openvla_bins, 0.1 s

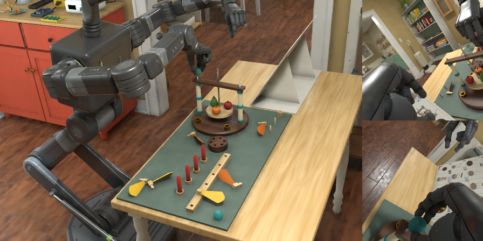R 64 -192 1734, 12 81 57, 50 -55 67, 19, tips 15 29 124, 24 65 125, 6 62 125, -10 44 56, -22 42 51. L 217 -362 1912, 9 100 -1, -15 2 99, 15, tips 15 -26 124, 16 -68 125, 6 -44 74, -10 -40 66, -21 -39 60. Base. Camera 955, -8 -85 -52

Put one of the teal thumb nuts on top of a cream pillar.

129 130 129 128 127 130 13 128 128 128 128 128 128 128 128 128 128 128 128 128 128 128 128 128 128 128 128 128 38 128 128 128 128 128 128 128 128 128 128 128 128 128 128 128 128 128 128
